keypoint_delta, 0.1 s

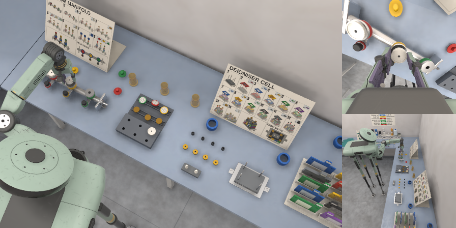R -541 1647 907, 0 100 0, 100 0 2, 38. Base. Camera 1771, -2 92 40, 100 2 0

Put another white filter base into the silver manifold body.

R499503500506500499495500499 B500500500
